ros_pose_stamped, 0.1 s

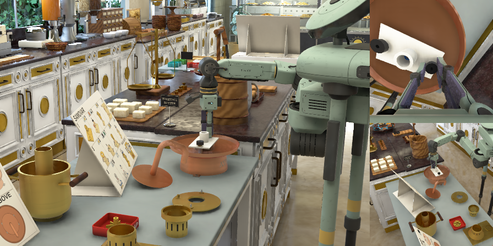R 654 -111 122, 0 0 -100, 64 -77 0, 24. Base. Camera -338 1616 668, 52 -82 -25, -84 -54 0
pose: {position: {x: 0.6541, y: -0.1108, z: 0.1223}, orientation: {x: 0.940, y: 0.342, z: -0.001, w: 0.002}}
gripper: {position: 0.0243}
base: {forward: 0.0000, left: 0.0000, turn_left: 0.000}

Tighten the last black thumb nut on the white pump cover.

pose: {position: {x: 0.6541, y: -0.1109, z: 0.1223}, orientation: {x: 0.996, y: 0.092, z: 0.001, w: 0.001}}
gripper: {position: 0.0000}
base: {forward: 0.0000, left: 0.0001, turn_left: 0.000}
